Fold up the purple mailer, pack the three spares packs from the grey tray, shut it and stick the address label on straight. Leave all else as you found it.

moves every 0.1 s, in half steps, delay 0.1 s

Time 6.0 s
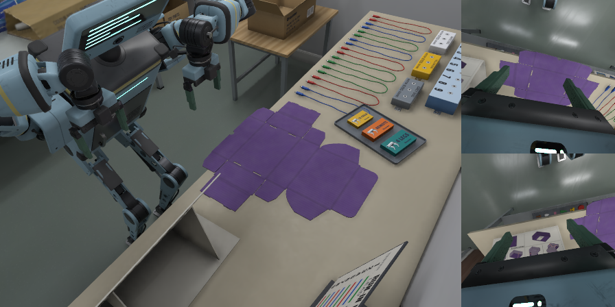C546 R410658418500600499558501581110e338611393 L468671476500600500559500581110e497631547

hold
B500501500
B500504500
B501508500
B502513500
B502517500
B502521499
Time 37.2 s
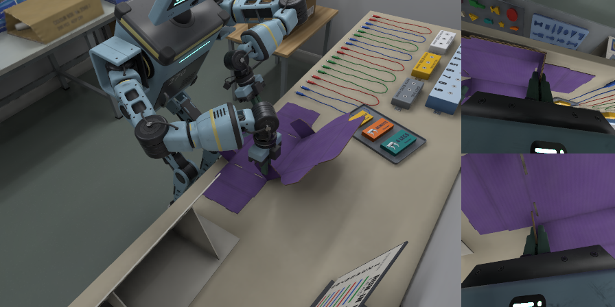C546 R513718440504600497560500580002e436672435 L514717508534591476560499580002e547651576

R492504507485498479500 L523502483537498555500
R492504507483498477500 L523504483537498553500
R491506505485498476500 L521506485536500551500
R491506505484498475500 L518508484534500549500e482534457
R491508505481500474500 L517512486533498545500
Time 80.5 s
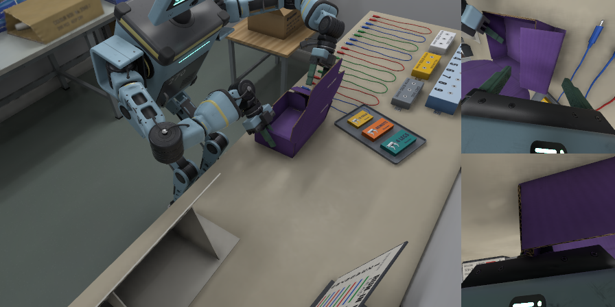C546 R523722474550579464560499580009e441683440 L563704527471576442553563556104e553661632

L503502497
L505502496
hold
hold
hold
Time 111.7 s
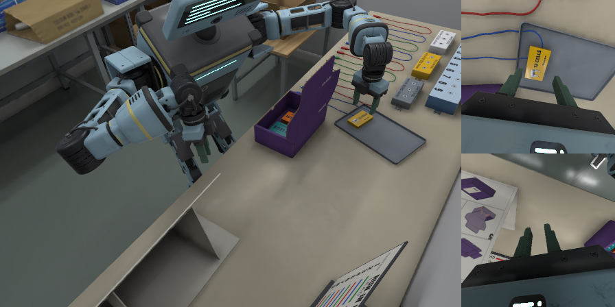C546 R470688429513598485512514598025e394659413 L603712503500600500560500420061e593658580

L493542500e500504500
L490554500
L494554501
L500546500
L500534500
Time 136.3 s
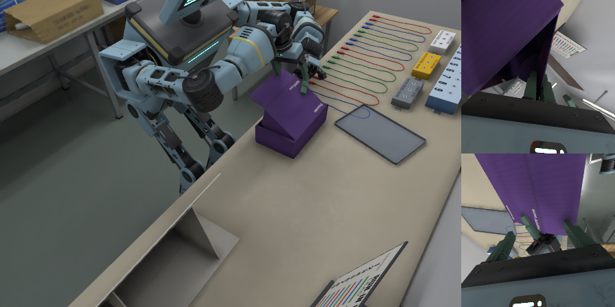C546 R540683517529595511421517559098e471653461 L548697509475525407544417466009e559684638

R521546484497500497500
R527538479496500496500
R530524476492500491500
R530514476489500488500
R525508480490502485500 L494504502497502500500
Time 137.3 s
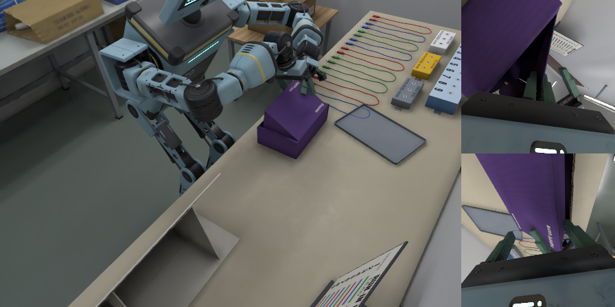C546 R547697512539592503424531557099e470660459 L548699509478521405537411472008e558687639

R478530514513502518500 L488522505488504484500
R469518522525502534500
R478508517520500528500
R491504508
hold
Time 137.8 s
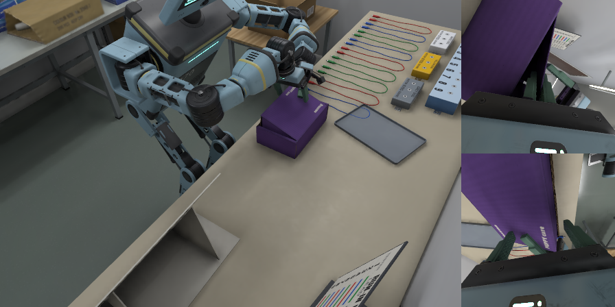C546 R542703516524596514421511560098e471665459 L546702510480514403525405481008e555693641

hold
L493504501500500503516
L491502505500500503522
L496496517
L502498533500502500503
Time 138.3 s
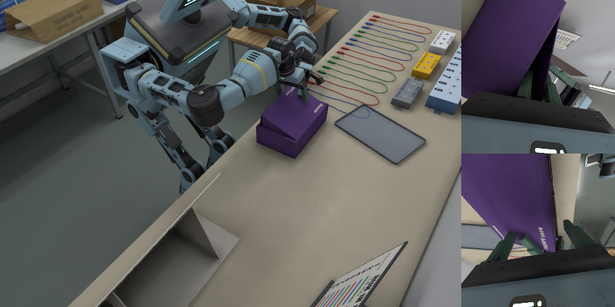C546 R541703516523596514420511560098e471665459 L546703511480514403526405481029e555693642

L511498552
L516498569
L520494583
R500504500500500503500 L522490585503500500500e463472573
R500510500497502508500 L518484559510498502500e483452550
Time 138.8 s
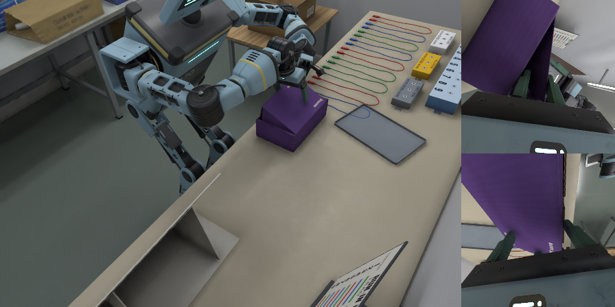C546 R541703516523596514420511559098e471665459 L549701525479514403526406481032e548694655

R499518499493502517500 L511478525517494507493e501444523
R499522499493500517500 L507478507524490509500e511442506
R500522497496500514500 L507480505529488512500e513446499
R500518500498500510500 L507480505530486513500
R500516500498502510500 L507482505532484512500
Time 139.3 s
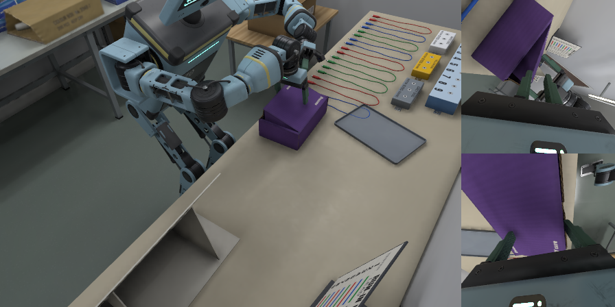C546 R541705516514599509420506559098e474664464 L551696533484529406533412467025e547680662

R500516500498502510500 L507484507533484513500
R500518500499500511500 L508478509546480518500
R501522499501500510500 L511470512559474525500
R501520499501500507500 L510466518569470527500
L508468527575468527500e550454402
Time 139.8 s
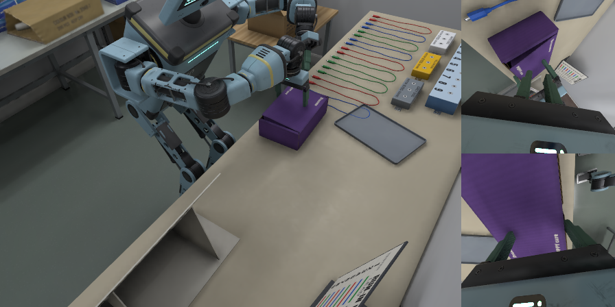C546 R541708516508600506420503560099e476664467 L553691536492562422552436443025e553674654

R500498500 L504474531579466529500e545446397
R499466499 L498486528582466532500e537446385
R487434485504500502500 L494496521569472527500
R464418460509498498500e466464453 L495498510536486514500
R438432430512496495460e433476415
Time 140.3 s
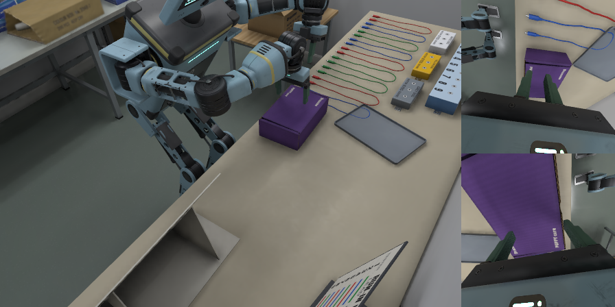C546 R540702514507600506420501560098e476661466 L554685543487596476579495439025e563662628

R417460406513494494460 L497500500501500501500
R405484392513494494460
R399504386514494495460
R399502386513494494466
R399502386513494494500e360526429
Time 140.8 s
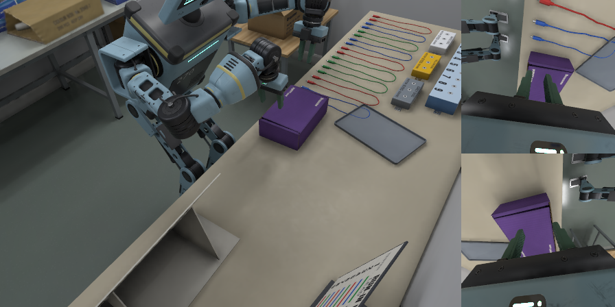C546 R519692490512598518417500556050e450662441 L554686543486597480580500440025e564661626

R398502387513494494500e355520444
R399502386515494492500e352522460
R399502386513494494500e358520476
R399504386513494494500e366514490
R408502399513494494500
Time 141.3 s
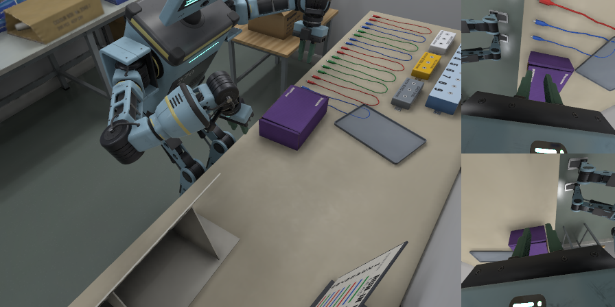C546 R492692460518594530414500551030e412669428 L554685543486597480580500440025e564662626

R430502421512494492500
R455504449509494495500 L501502501
R480502478
hold
R501500501500500500500
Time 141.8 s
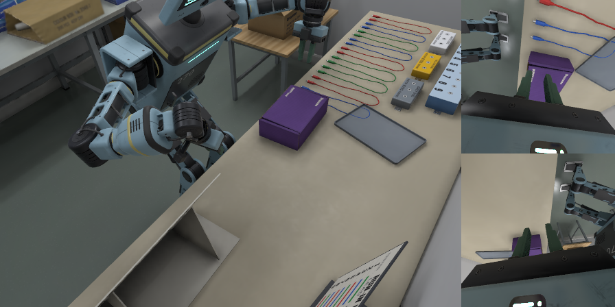C546 R475693442521590539412500547030e392670429 L554685543486597480580500440025e564662626

hold
hold
B500498500
B500494499
B500491499
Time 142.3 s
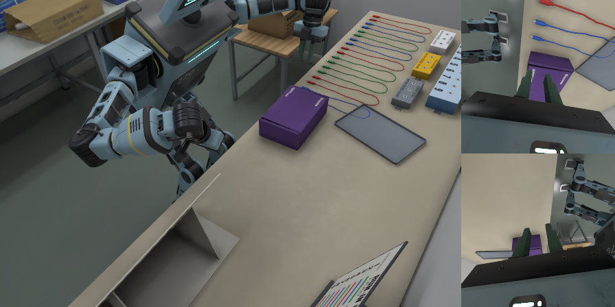C546 R475693442521590539412500547030e392670429 L554685543486597480580500440025e563662626

B500488499
B500486499
B500483499
B500480499
B499478498
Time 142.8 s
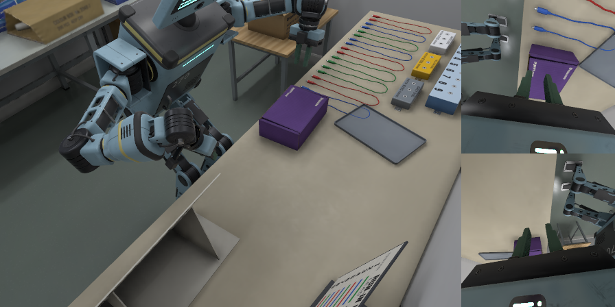C546 R470693436521590539412500547030e388670423 L549685536486597480580500440025e560662620

B499475498
B499473498
B500471498
B500469497
B499466497
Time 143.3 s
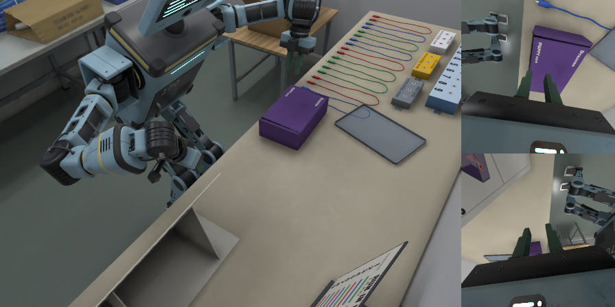C546 R460693424521590539412500548030e378670413 L540685524485597480579500439025e551662608

B499465497
R499500499 B499464497
B499463497
B499462497
B499460497
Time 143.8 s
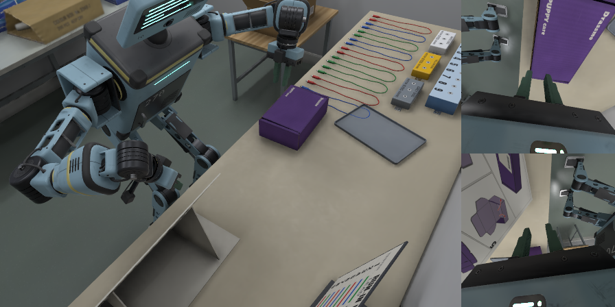C546 R447693409522590539413500549030e365670399 L527685508485597481579500438025e540662592

B499460497
B499460497
B499460497
B499460497
B500460496
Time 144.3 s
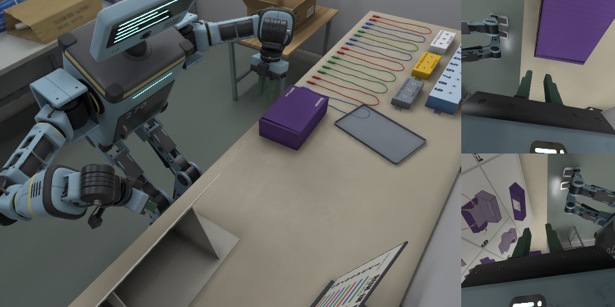C546 R431693392522590539413500550030e349671383 L513685490485597481578500437025e527662574

B500461496
B499461497
B499462497
B499464497
B499466497
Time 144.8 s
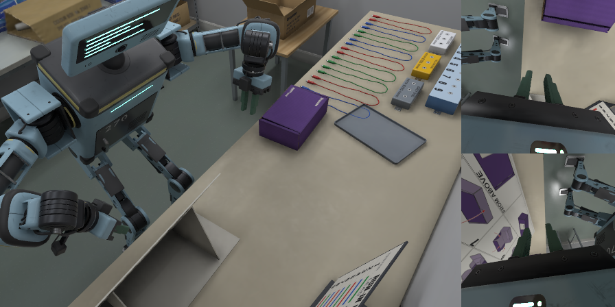C546 R416693375523590538414500551030e334671367 L499685472485597481577500436025e514662556

B499467498
B500469498
B500471498
B499473497
B499475498
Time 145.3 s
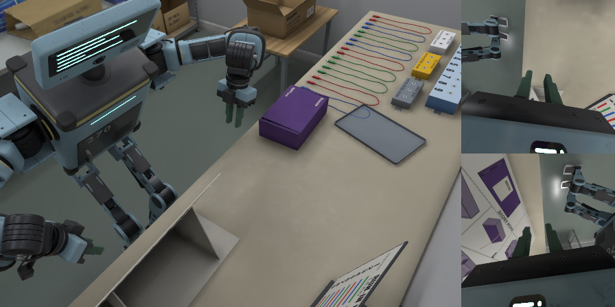C546 R404693362523590538415500552030e321670355 L488685459485597481577500436025e503662542

B499478498
B500480499
B500483499
B500486499
B500489499
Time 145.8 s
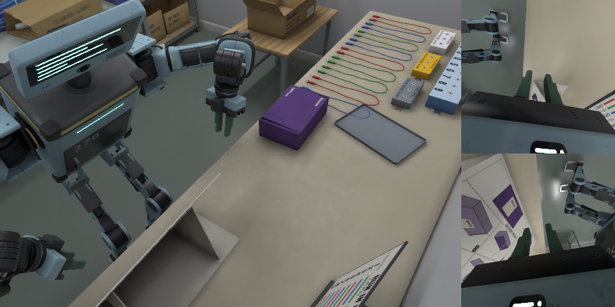C546 R396693354523589538415500552030e313671346 L480685450485597481576500435025e495662532

B500492499
B500495499
hold
hold
hold
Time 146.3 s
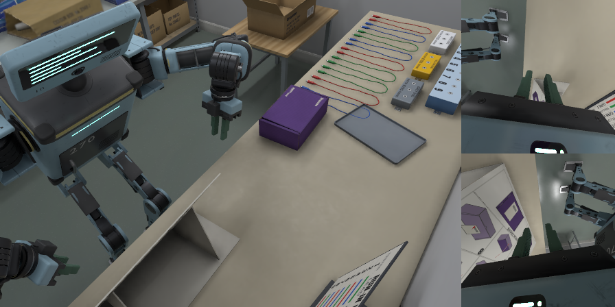C546 R393693351524589538415500553030e309671344 L478685447484597481576500435025e493662529

R501502467491500486500
R500502432483500472500
R497504398480500466500
R500506378480500466500
R505506361479502468500
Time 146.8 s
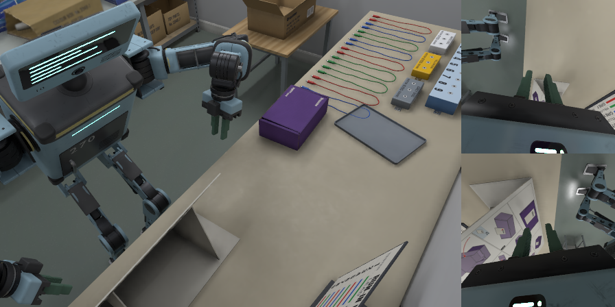C546 R393693336541587528417522551030e304671345 L478685447484597481576500435025e493662529

R512506354477502466500
R535506357477500466500e533510493
R560508368477500466500e562512486
R594508394477500466500e586518484
R620508419479502465500e599522488
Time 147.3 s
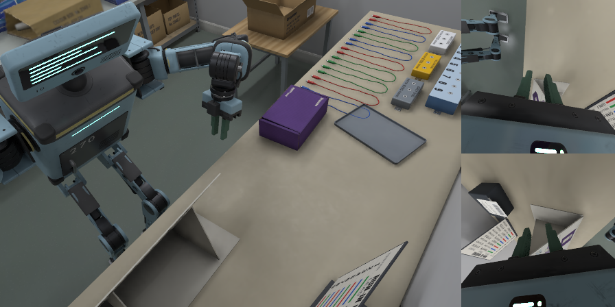C546 R403695299566574512429556543030e310674344 L478685447485597481576500435025e493662529

R630508449479502468500e593524497
R623508470480502469500e583526501
R599504486487502479500e571514503
R569502490
R538498496
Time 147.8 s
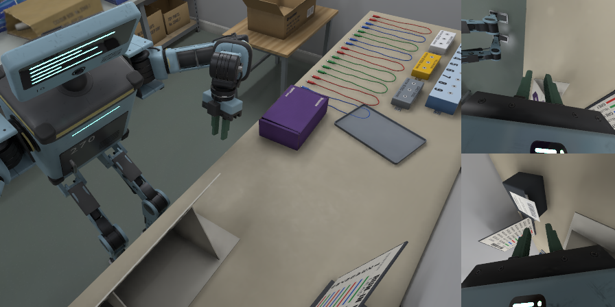C546 R432696288582557502446577534030e333679343 L478685447484597481576500435025e493662529

R514500500
hold
hold
R509516506490498484500
R517532508479498468500
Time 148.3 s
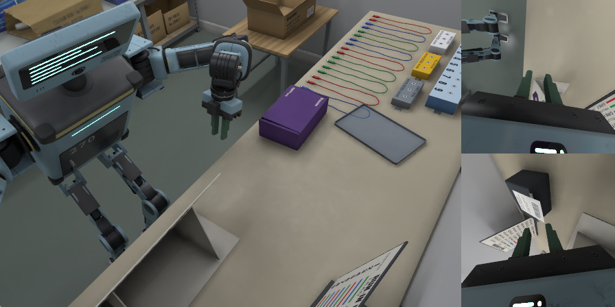C546 R435696288583556501447578533030e338678343 L478685447484597481576500435025e493662529

R521546510476498459500
R525548511476498459500
R525542506476498459500
R524528499479498462500
R527516487487500476500
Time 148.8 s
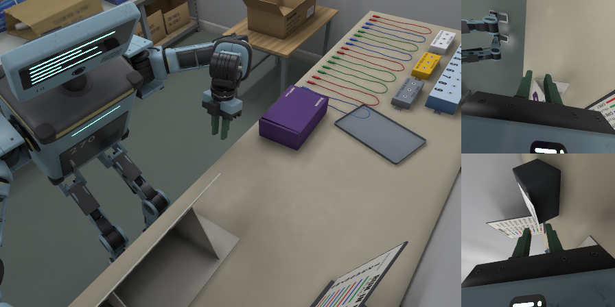C546 R441707290597523494478597513030e333697347 L478685447484597481576500435025e493662529

R532506482
R531498483
R523500489499500501470
R511502494
hold
